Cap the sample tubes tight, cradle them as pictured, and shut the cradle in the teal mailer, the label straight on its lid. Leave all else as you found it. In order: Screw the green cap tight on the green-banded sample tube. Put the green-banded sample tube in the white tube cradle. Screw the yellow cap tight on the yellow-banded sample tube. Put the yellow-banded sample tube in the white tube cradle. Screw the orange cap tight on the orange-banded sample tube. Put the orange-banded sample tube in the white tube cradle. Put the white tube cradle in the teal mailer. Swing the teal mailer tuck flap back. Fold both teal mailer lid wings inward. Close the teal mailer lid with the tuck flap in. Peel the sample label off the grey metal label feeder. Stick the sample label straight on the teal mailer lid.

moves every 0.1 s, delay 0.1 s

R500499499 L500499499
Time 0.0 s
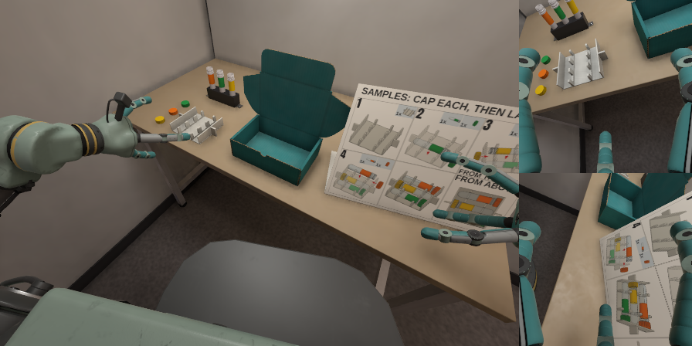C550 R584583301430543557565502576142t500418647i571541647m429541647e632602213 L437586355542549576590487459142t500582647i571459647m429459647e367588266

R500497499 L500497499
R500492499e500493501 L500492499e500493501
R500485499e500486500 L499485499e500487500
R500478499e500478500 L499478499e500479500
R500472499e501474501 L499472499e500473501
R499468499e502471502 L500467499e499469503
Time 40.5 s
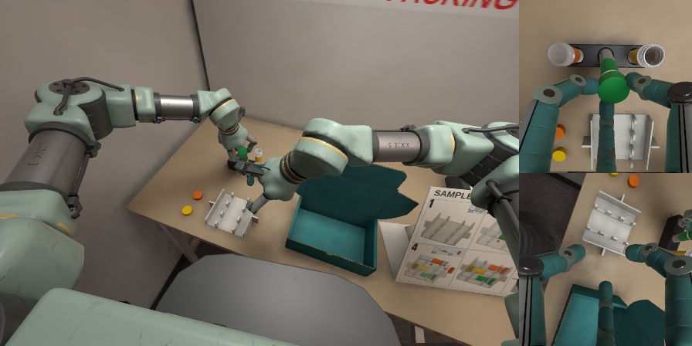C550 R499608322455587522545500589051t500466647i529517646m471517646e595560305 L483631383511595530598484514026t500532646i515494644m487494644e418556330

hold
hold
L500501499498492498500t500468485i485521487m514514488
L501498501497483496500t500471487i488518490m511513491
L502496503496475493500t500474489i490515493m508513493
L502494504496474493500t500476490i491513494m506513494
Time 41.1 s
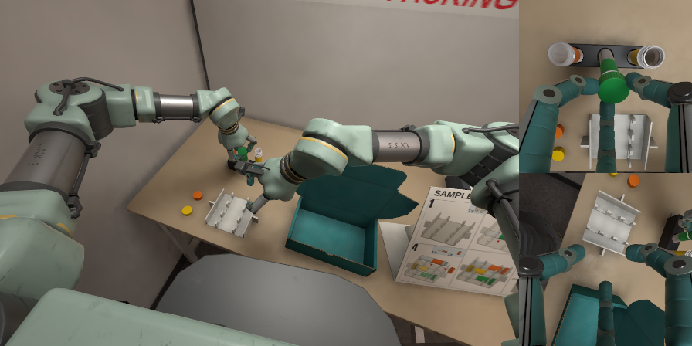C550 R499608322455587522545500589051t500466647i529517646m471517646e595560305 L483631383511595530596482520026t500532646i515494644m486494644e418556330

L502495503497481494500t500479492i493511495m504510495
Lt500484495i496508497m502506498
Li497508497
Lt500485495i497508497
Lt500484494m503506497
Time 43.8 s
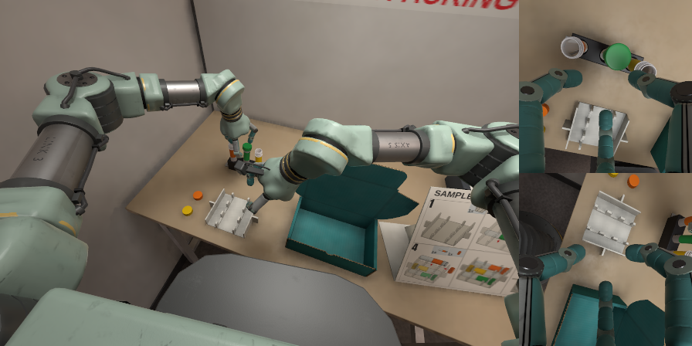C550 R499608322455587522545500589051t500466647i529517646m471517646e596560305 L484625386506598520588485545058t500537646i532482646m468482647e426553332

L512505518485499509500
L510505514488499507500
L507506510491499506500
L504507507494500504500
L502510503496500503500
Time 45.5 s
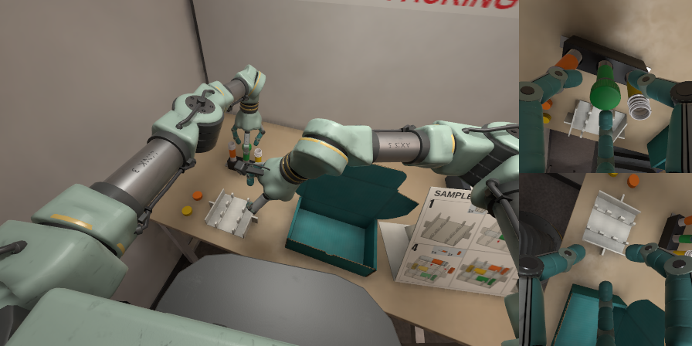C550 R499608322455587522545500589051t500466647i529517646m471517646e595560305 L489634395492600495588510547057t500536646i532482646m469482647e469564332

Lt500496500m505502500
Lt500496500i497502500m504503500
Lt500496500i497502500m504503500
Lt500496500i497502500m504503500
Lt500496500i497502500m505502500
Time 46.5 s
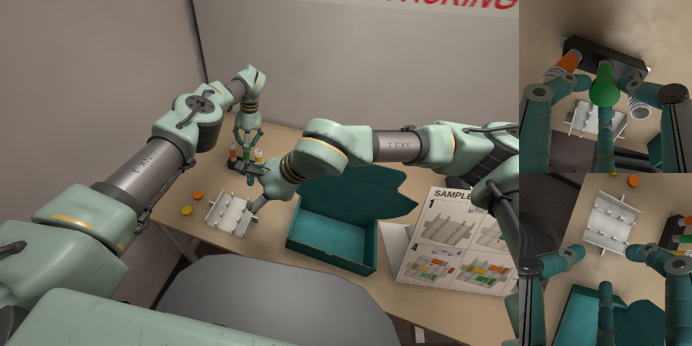C550 R499608322455587522545500589051t500466647i529517646m471517646e595560305 L489634395492600495588510547033t500524646i522487646m479488647e469564332

Lt500499500i499500500m501501500
Lt500494497i493504497m509506496
Lt500489495i486509493m517510492
Lt500486493i482511490m520512489
Li482510491m519512490
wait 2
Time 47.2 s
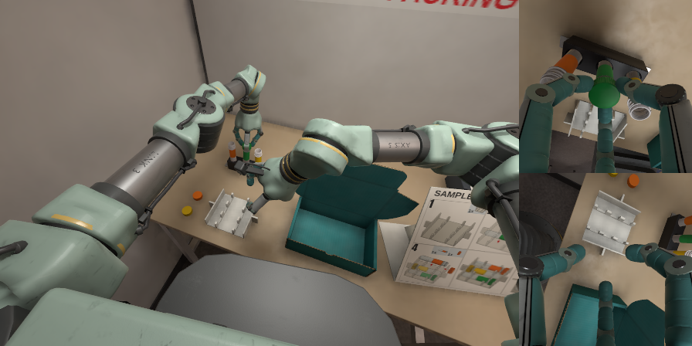C550 R499608322455587522545500589051t500466647i529517646m471517646e595560305 L489635395492600495588510547029t500521646i520489645m481488646e470564332

Li483509492
hold
L497498496502500500500
L496497494503500498500
L493498490506500496500e443481510
L491497485508500493500
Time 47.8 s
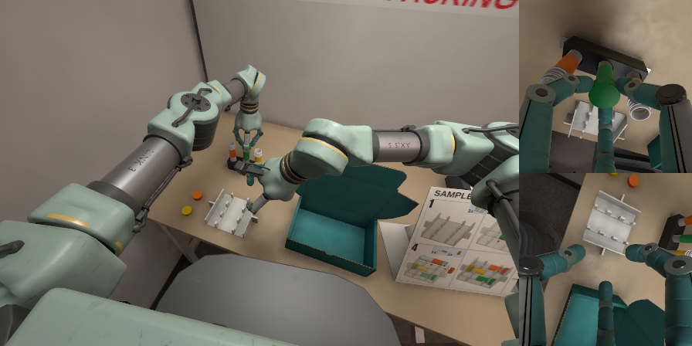C550 R499608322455587522545500589051t500466647i529517646m471517646e595560305 L488635395492600496588509547029t500521646i520488645m480488646e465562333

L491498483510501491500
L493498484509501491500
L496498488508501493500
L498498492504500496500
L500498495502500498500
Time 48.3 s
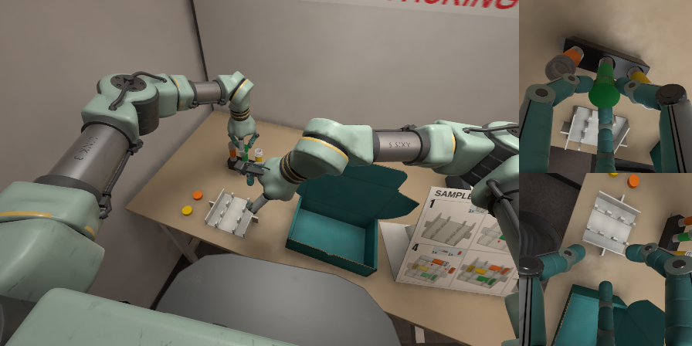C550 R499608322455587522545500589051t500466647i529517646m471517646e596560305 L486634391502600509588494547029t500521645i520488645m480488646e439555335

hold
hold
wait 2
Lt500490496i487506494m514508493
Lt500496499i495502498m505503498
Lt500501500i501500500m499500500
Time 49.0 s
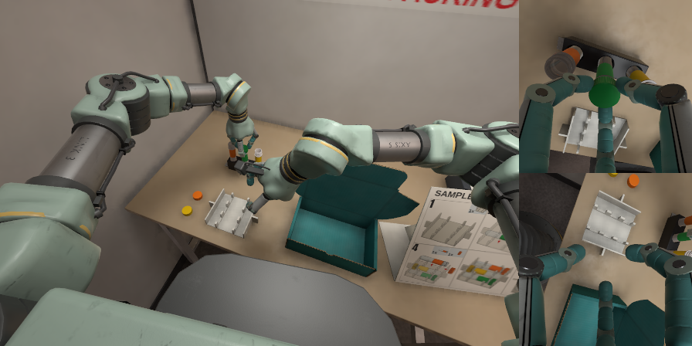C550 R499608322455587522545500589051t500466647i529517646m471517646e595560305 L486634390504599511588491547029t500521646i521489645m481489646e436555334

Lt500502500i502499500m498499500
L500499498t500503500i502498500m497498500
Lt500503500i503498500m497498500
Lt500506500i504497500m495497500
Li503498501
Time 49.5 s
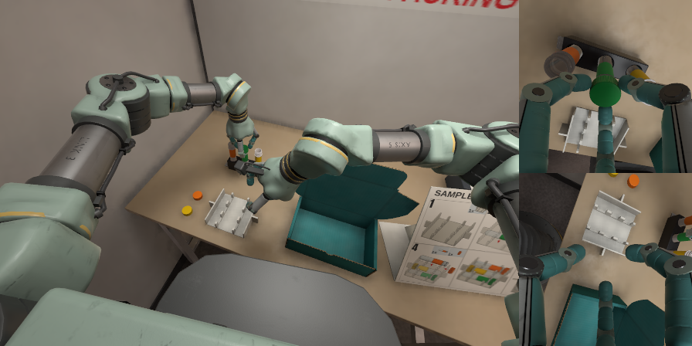C550 R499608322455587522545500589051t500466647i529517646m471517646e595560305 L486634390504599511588491547037t500526646i524487646m477487646e436555334

hold
hold
L500498498500498500500
L500498498500490499500
L500498498499479497500
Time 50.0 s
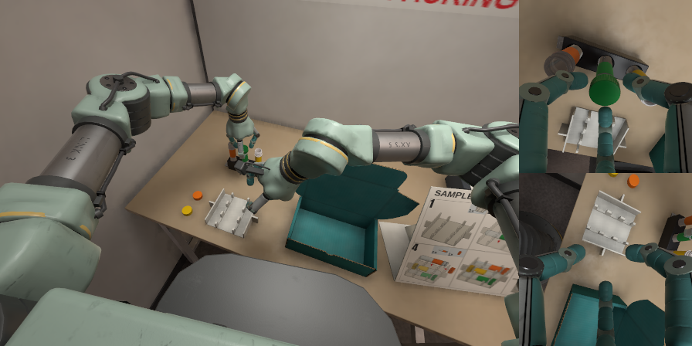C550 R499608322455587522545500589051t500466647i529517646m471517646e595560305 L486634390504599511587491548045t500530646i527485647m474484646e436555334

L499498498498462496500
L499498498498448494500
L499498498498438494500
L499498498498437493500
L500497498498446494500
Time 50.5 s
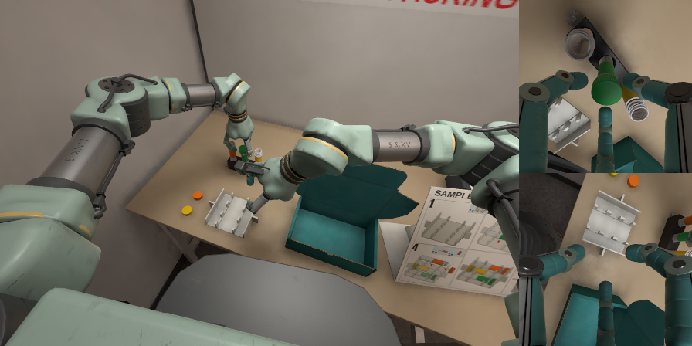C550 R499608322455587522545500589051t500466647i529517646m471517646e595560305 L485634390504599511540489591045t500530646i527485647m474484646e435556334

L499498498498459495500
L500498498499475497500
hold
hold
hold
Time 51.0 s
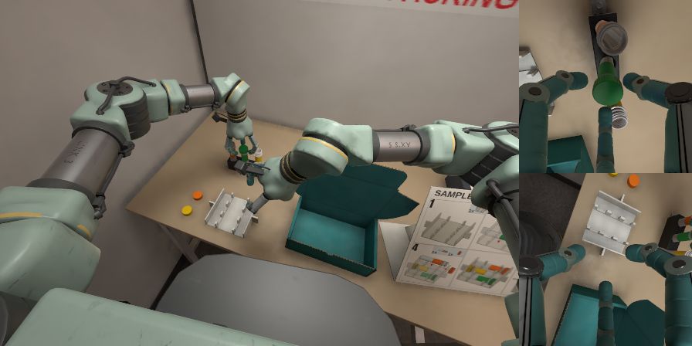C550 R499608322455587522545500589051t500466647i529517646m471517646e595560305 L485634390504599511493489599045t500530646i527485647m474484646e434558334

hold
Lt500492500i496502500m506504500
Lt500491500m508505500
Lt500496500i495502500m504502500
Lt500502500i496502500m501501500
Li496503500m499500500
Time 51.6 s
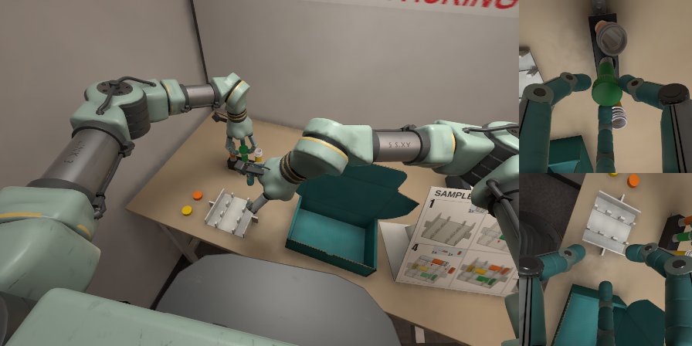C550 R499608322455587522545500589051t500466647i529517646m471517646e595560305 L485634390504599511493489599035t500526647i522487647m478487647e434558334

Lt500493498i494504498m507504498
Lt500484494i485509492m517510492
Lt500483493i484509491m519511490
L500496498t500482492i482510489m522513488
L499490497t500479491i479512487m525515485
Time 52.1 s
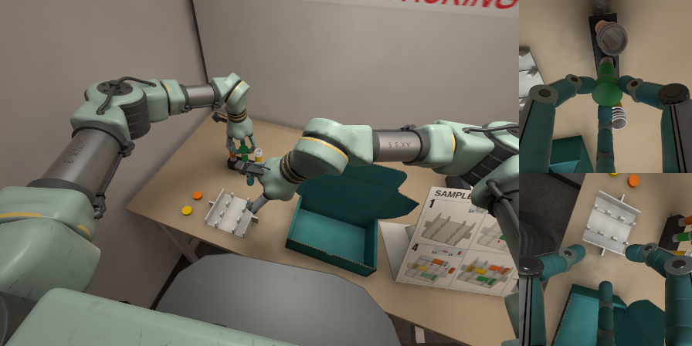C550 R499608322455587522545500589051t500466647i529517646m471517646e595560305 L485634390504599511493489599029t500524646i518490645m480488646e434558334

L498486495502500500500t500478489i477513485m526516483
L497484491507500498500m526517483
L495489486512500496500t500479490i477512486
L494496482515500494500t500476488i474514483m528519480
L494502483513500495500t500479490i477512486m525518483
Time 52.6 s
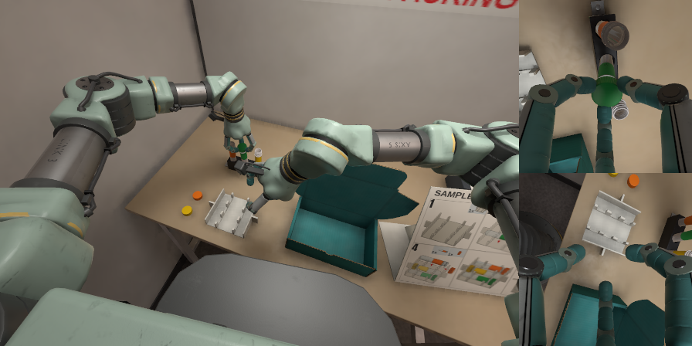C550 R499608322455587522545500589051t500466647i529517646m471517646e595560305 L484629387507598519493481598028t500523646i518490645m481487646e428555333

L496504487508500496500
L499502493504501499500
L500501496501504501500
L500502496501511504500t500476487i474513483m529519480
L500503495502521507500t500473485i471515480m532520476
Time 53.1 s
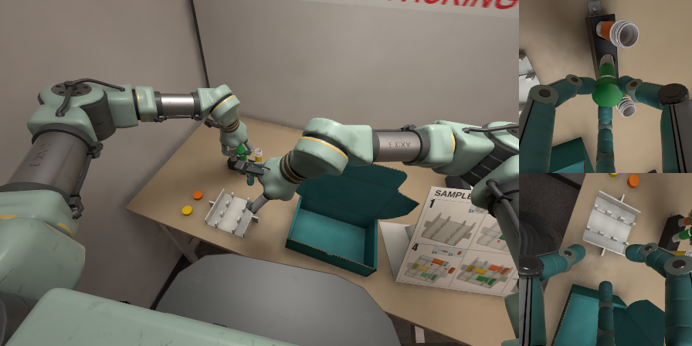C550 R499608322455587522545500589051t500466647i529517646m471517646e595560305 L483630384511595529494471596028t500523646i517490645m480488646e419557330

L499504494503529509500t500470483i469517477m536521473
L499505493503533510500i471518478
L499505493502531510500i474518480m538517473
L499505493502527509500t500468482i477519481m540516472
L499505494501520508500i479521482m541513472
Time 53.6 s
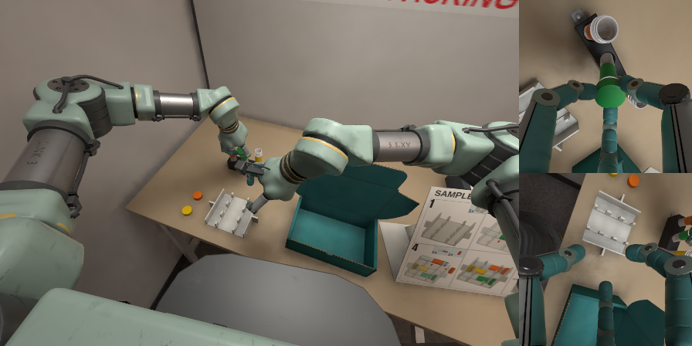C550 R499608322455587522545500589051t500466647i529517646m471517646e595560305 L483631384512595530535467588028t500525646i510488643m476494646e418555330

Li481522483
L497505493498506503500i483523484m544510472
Li485523484m544508472
hold
Lt499469482i486524485m545507472
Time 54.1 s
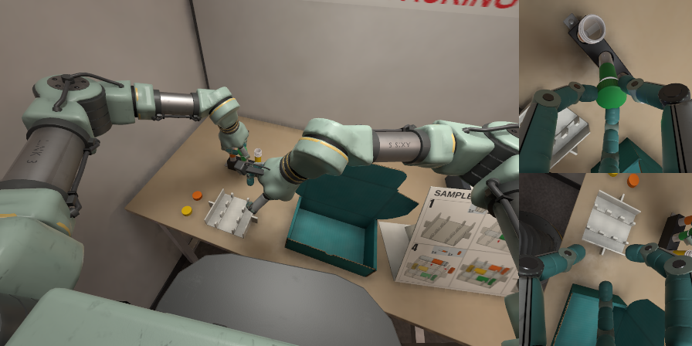C550 R499608322455587522545500589051t500466647i529517646m471517646e595560305 L483631384512594531547468582028t500524646i509488642m474496646e418554330

L496505493498505503500t499469482i487525485
L496505493499510505500t499468482i487526485m546506472
L496504494500516506500t499468482m546506471
L496504493500519507500t499468481i487526484m547505470
L496505493500517507500t499468482i487527485m548504470e507495502
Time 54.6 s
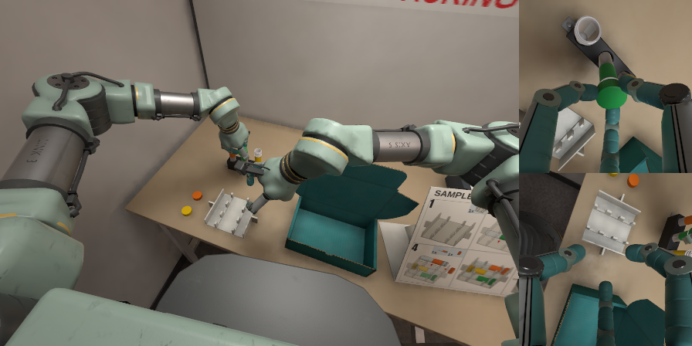C550 R499608321455587522545500589051t500466647i529517646m471517646e595560305 L483631384512594531558468575028t500525646i509489642m474496646e418553330

L495505493499512505500t499468482i488527485e506497502
Lt498467481m548505468e505501502
Lt498468482i476525479m538511473
Lt498468481i473523478m535513474
Lt498468481
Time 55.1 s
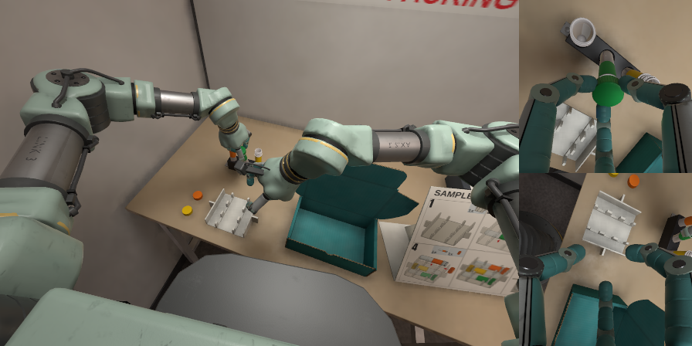C550 R499608322455587522545500589051t500466647i529517646m471517646e595560305 L483631384512595530565470569027t500525646i518492645m484488645e419552330

L497505495499505503500t498468481m535514474
L497505495500511505500t499468482i474523479
L497505495500516506500t499468482
L497505495500519507500t499468482
L497505495500517506500t499467481
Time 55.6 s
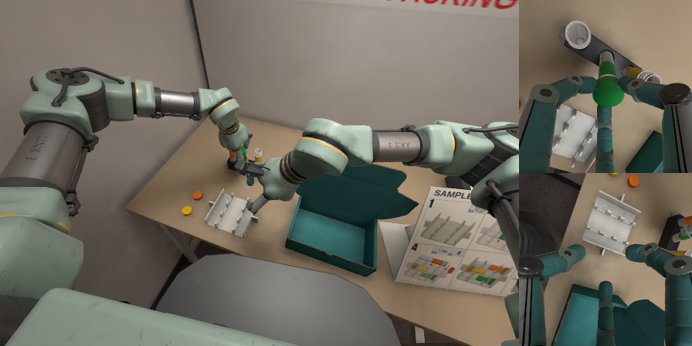C550 R499608322455587522545500589051t500466647i529517646m471517646e595560305 L483631383512594531573471561027t500525646i517492644m483489645e419551330

Lt499467481i476523480
L498504497t499469482i469518478m529520476
Lt499469482i468516478m527521477
Lt499468482m527522477
Lt499468482i468516479
L498504497498504503500t499468482i468515479m527523476
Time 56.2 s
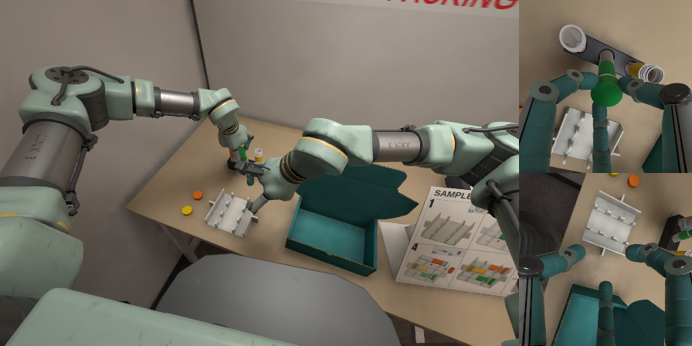C550 R499608322455587522545500589051t500466647i529517646m471517646e595560305 L483631383512594531581473552027t500524645i521495645m488485644e419550331

L498504497499510504500
L498504497500515506500t499468482i467515479m527524476
L498504496501518507500
L499504496500516506500i468516479m528524475
hold
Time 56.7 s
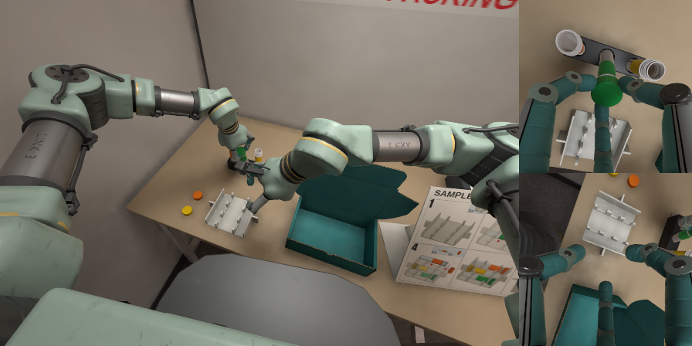C550 R499608322455587522545500589051t500466647i529517646m471517646e595560305 L483631383511595530588476540027t500524645i520492645m486487645e420549331

hold
hold
hold
L498505496499507503500
L498505496500513505500m530523474
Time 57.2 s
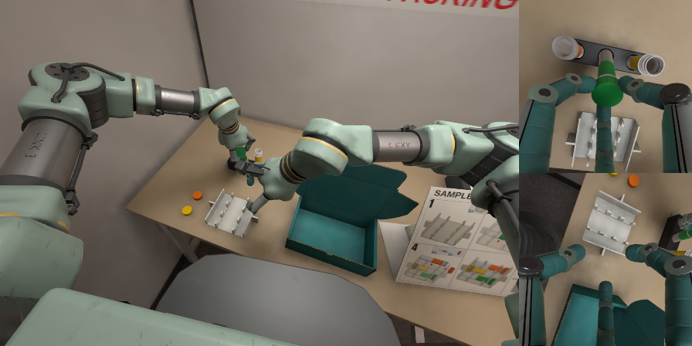C550 R499608322455587522545500589051t500466647i529517646m471517646e595560305 L483631383512595530592478533027t500524645i518491645m484488645e420549331

L498505496501517506500
L498505496501518507500i472519480
L498505496500513505500
Li476520481m534519473
Li477521482m535518473
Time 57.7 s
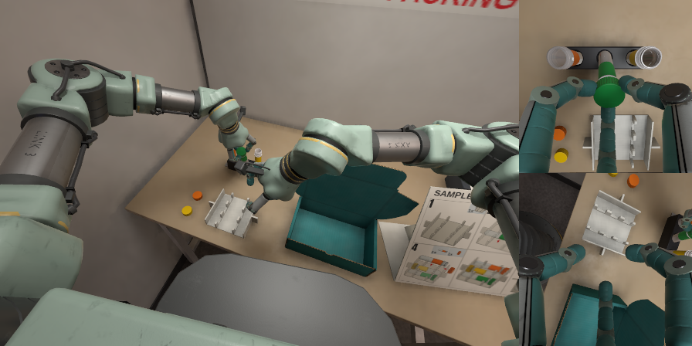C550 R499608322455587522545500589051t500466647i529517646m471517646e595560305 L483631384512595530598484513027t500525646i514490644m480492645e420548331

hold
hold
L498503497497492499500t500471485i483519488m532515479
L498500499496483496500t500474487i488517491m529512482
L499498501496476494500t500476489i490516493m526511485
L500496502496475493500t499481492i494511496m518509490
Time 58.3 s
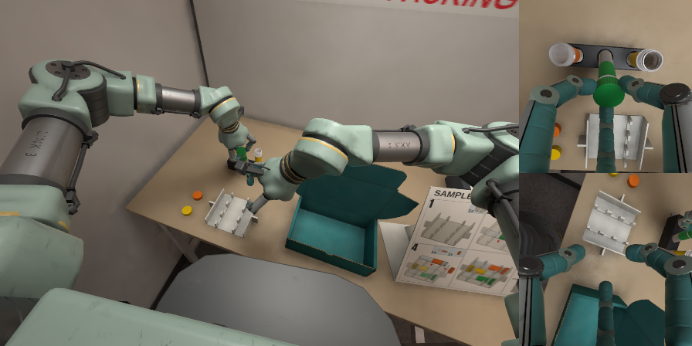C550 R499608322455587522545500589051t500466647i529517646m471517646e595560305 L483631384511595529595481524027t500525646i517491645m482489645e421548331

L501497502497482495500t499482493m514513491
Li488508494
Li487506494m511516491
L501498499500499500500
hold
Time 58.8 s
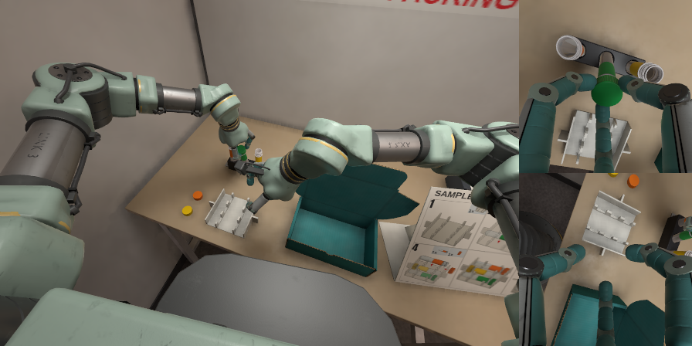C550 R499608322455587522545500589051t500466647i529517646m471517646e595560305 L483630384511595529587477543029t500524646i520492646m484487645e421549331

hold
L500498498
L500498499499499500500
L502497504495495501500t500482492m513515491
L504494511489490502500
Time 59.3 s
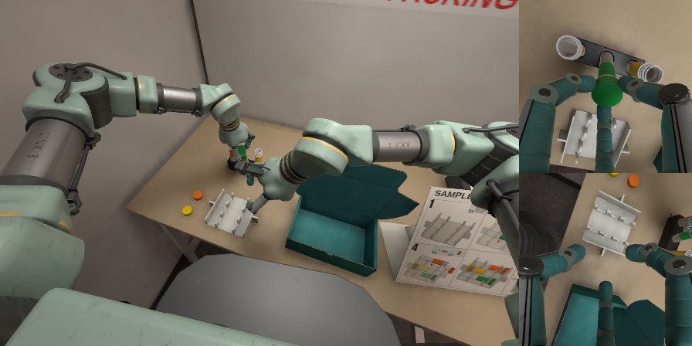C550 R499608322455587522545500589051t500466647i529517646m471517646e595560305 L483630385511595528587477544028t500524646i519491646m483488645e421549331

L507491516483485503500
L508486518480483504500
L508476512482484504500
L506467503486486502500i488507495m512516492
L500462487489482498500
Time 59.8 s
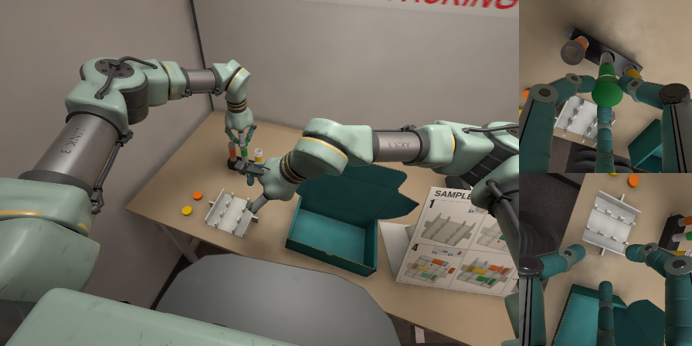C550 R499608322455587522545500589051t500466647i529517646m471517646e595560305 L485625390502600506576495565028t500524646i519491646m482488645e437549334

L495464473489476493500
L492471466488474488500
L491480466486475483500i490509495m515515490
L491489468481476477500
R500499500 L492494468476475472500
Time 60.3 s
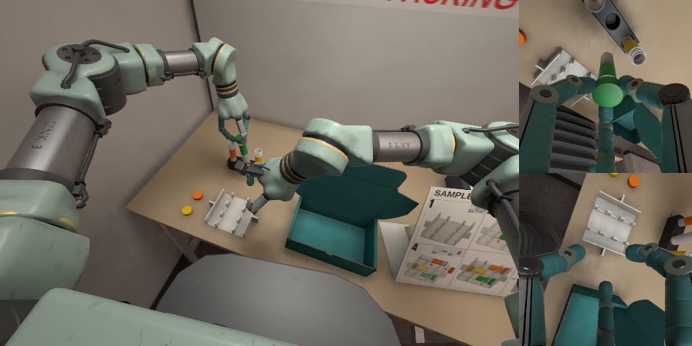C550 R499608322455587522545500589051t500466647i529517646m471517646e595560305 L484613380518598491550499587028t500524646i518490646m481489646e430543333

R501499502 L491496466470475469500
R501498505 L491497464467476468500
R501497511 L491497465466479470500
R502496518 L493497469468482473500
R503495524 L495497476474488479500
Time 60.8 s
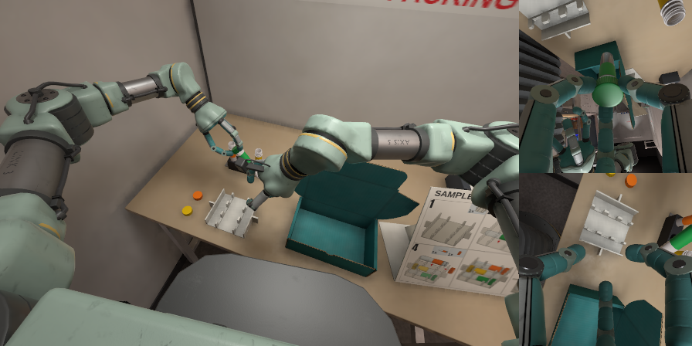C550 R500608324455587522545500589051t500466647i529517646m471517646e596560305 L482611365564570467522525594028t500524646i518490646m481489646e408557326

R504495528 L497498483482492486500
R504495530 L500498490490496493500
R504495530
R504495529 L501498497499500499500
R504495529
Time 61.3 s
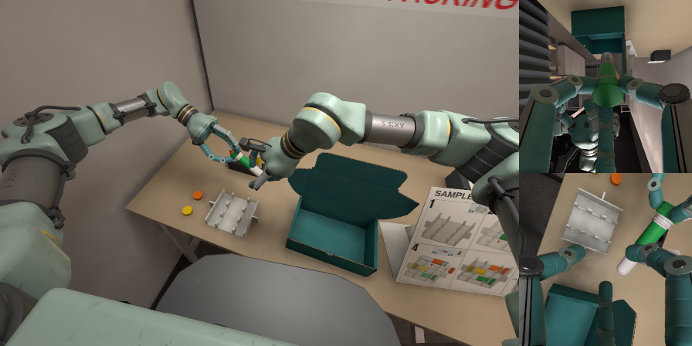C550 R501606337455587522545501589051t500466647i529517646m471517646e595558306 L481610360577550461518541589028t500524646i518490646m481489646e402566321

R503495528 L500499498
R503495526
R503496520 L501499499500500500500
R502497513
hold
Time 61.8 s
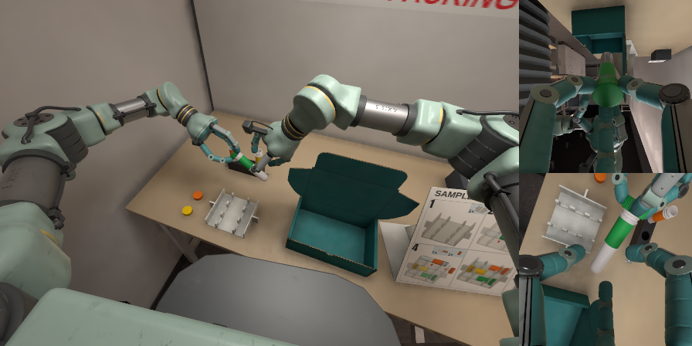C550 R502605348455587522545501589051t500466647i529517646m471517646e593557307 L481610360577550461519541589028t500524646i518490646m481489646e402566321

R501498501
R501498499
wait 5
L502499497
hold
Li491509495m515514491
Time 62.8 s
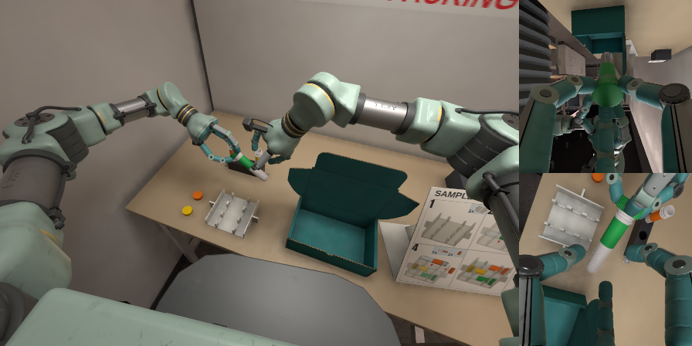C550 R502605350455587522545500589051t500466647i529517646m471517646e592557307 L481610360577550461519541589028t500524646i518490646m481489646e402567321

hold
hold
R499505502t500503499i497498499m503498499
R496511505t500508498i490494497m510494497
R493519509t500504499i495497499m504497499
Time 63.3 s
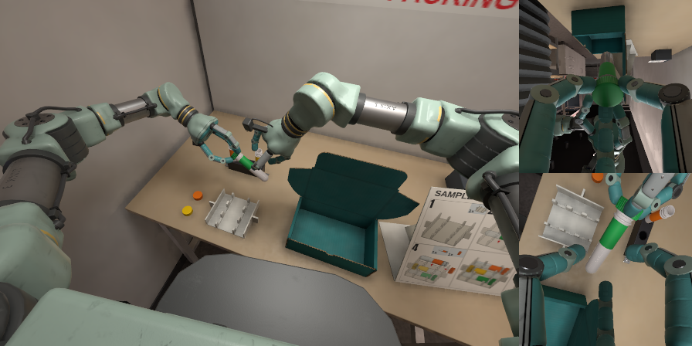C550 R501606350455587522545500589047t500468646i527516646m473516646e591558307 L481610360577550461519541589028t500524646i518490646m481489646e402567321

R491523510501500501500t500498501i502501501m498501501
R490524509
R490521506
R492516504
R494511501
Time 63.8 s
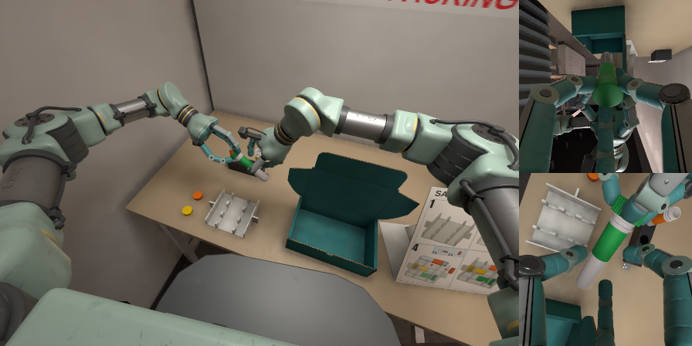C550 R498615354455586522545500589046t500468646i527516646m473515646e587563308 L481610360577550461519541589028t500524646i518490646m481489646e402567321

R497506500
hold
hold
hold
Rt500504500i497498500m503498500
Rt500511500i491495500m509495500
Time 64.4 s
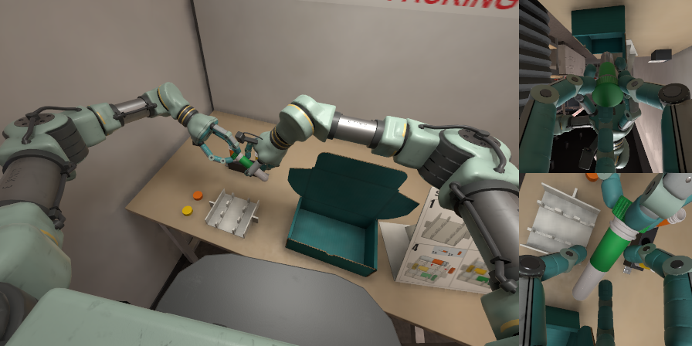C550 R496618355455586523545500589047t500468647i527516646m473516646e585565309 L481610360577550461519541589028t500524646i518490646m481489646e402567321

Rt500503499i496498499m504498499
Rt500502500i499499500m502499500
Rm504497500
Rt500499500m503498500
Rt500499500m504497500
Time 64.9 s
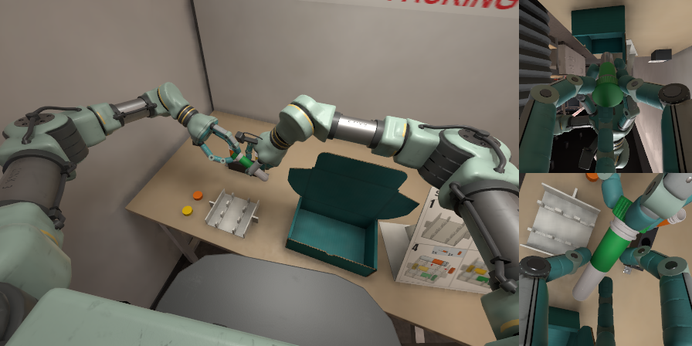C550 R496618355455586523545500589036t500474647i523513646m478513646e585565309 L481610360577550461519541589028t500524646i518490646m481489646e402567321

Rt500505498i496497498m503498498
Rt500509497i490495496m508495496
Rt500512496i486492494m512493494
Ri490493495m511492494
Rt500511496i494494497m508492495
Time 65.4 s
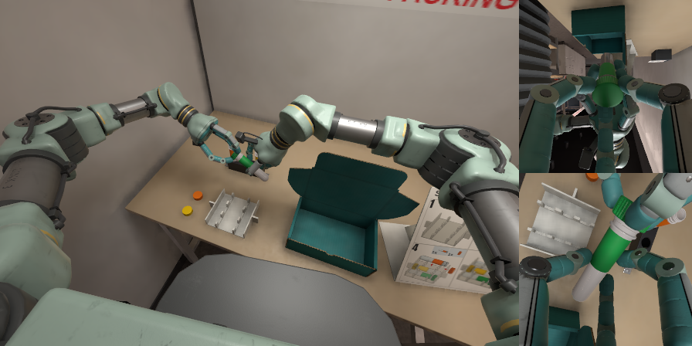C550 R496618355455586523545500589027t500475646i516511644m484511645e585565309 L481610360577550461519541589028t500524646i518490646m481489646e402567321

Rt500512496i497494499m504492497
hold
Ri497493498m504491497
hold
Lt500486494i493507496m512510493
Lt500495498i498502499m504504498
Ri498492498m503490497 Lt500501500i501500500m499500500
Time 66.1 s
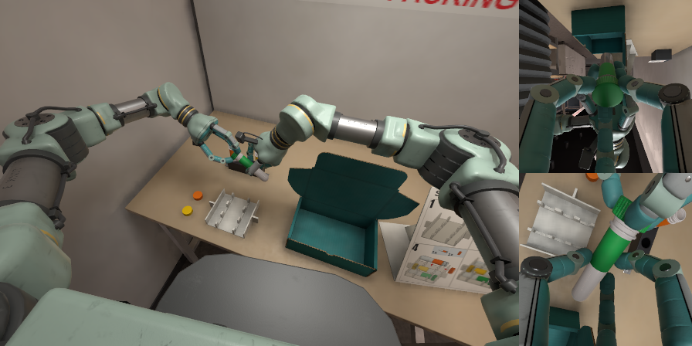C550 R496618355455586523545500589024t500475646i515511644m486511644e585565309 L481610360577550461519541589029t500525646i518490646m481488646e402567321

Lt500502500i502499500m498500500
Lt500503500i503498500m497499500
Lt500503500i504498500m496499500
Ri499492498m503491497 Lt500508500i509495500m492496500
Lt500505500i508495500
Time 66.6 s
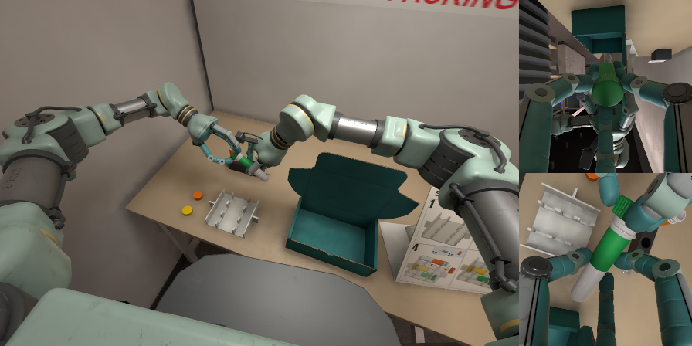C550 R496618355455586523545500589025t500475647i515510644m486510644e585565309 L481610360577550461519541589038t500529647i522488646m477487646e402567321

hold
hold
Ri500493498m502491497 L500498499
L496495501
L490491504
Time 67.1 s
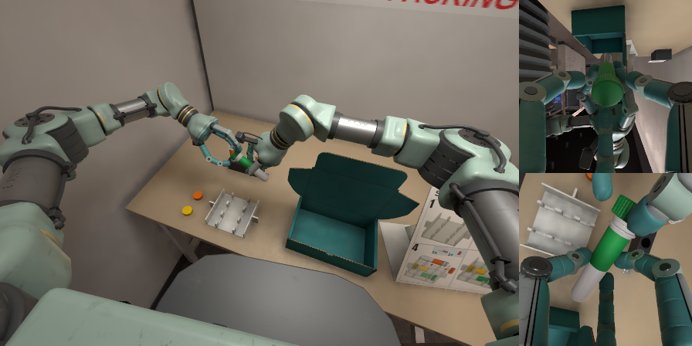C550 R496618355455586523545500589025t500474647i516510644m486510644e585565309 L481610360577550461519541589051t500534647i529484646m471484646e402566321

L480486508500500501500
R501498498499501500500i501492499m501491498 L471485509501500502500
R499500497497505500500 L467493505502499507500
R498501495494510501500t500514494 L467507498504498513500e488484494
R494505491488521502500 L468524488505497520500e481487488
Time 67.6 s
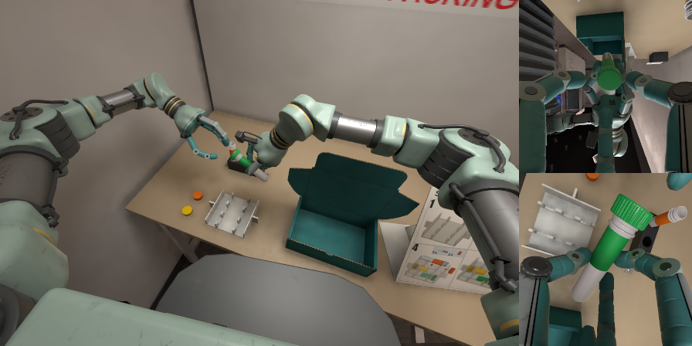C550 R496618355455587522548502588025t500474647i516510645m486510644e585565309 L471607363575554462516541590051t500534647i529484646m471484646e400563321

R490509488482532502500 L468536481507496525500e478489486
R486513484477544502500 L468544476509495528500
R484515482474552502500e471517505 L467547475510494530500
R483516480473557501500e468519504 L467548475510494530500
R483516480474559501500 L467549475510493530500
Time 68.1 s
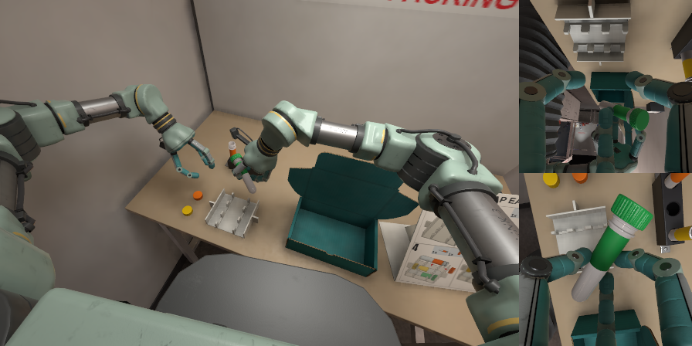C550 R491623349464592518586524546025t500474647i516510645m486510645e578569311 L456624356551582474496533594051t500534646i529484646m471484646e390558313

R484517481476560499500 L468549475511493529500
R483517481478561499500 L469549475512493529500
R483517481480561497500 L470546476512493527500
R483516480482562497500 L473541478511494524500
R483516480484562495500 L479531483509495518500
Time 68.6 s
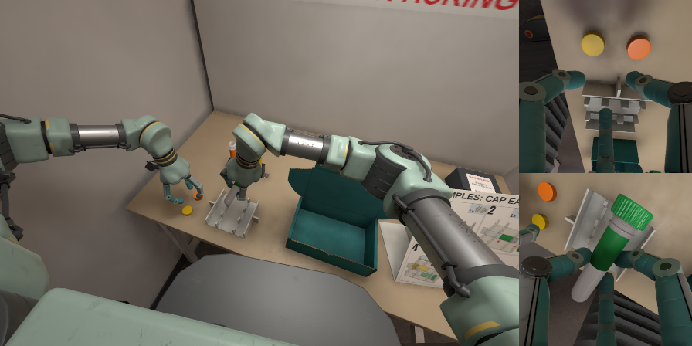C550 R484632341479597511586523454025t500474647i516510645m486510645e564577312 L441647346515599492476511596051t500534646i529484646m471484646e385558308

R483517480485563495500e463507499 L487521488507497512500
R482517480488563494500e462501499 L494510494504498507500
R483517481490563493500e463498499 L498503497
R484515482492559492500e463499497
R487515484494553492500e467501496
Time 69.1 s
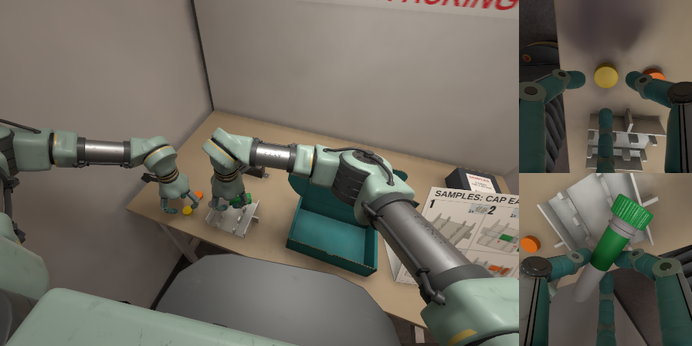C550 R477639333494600503514504401025t500474647i516510645m486510645e549579311 L436654343500600500471500596051t500534646i529484646m471484646e385560308

R490517487496541494500e474507494
R493521490498528496500
R497522494499515498500
R500520497
R501513499
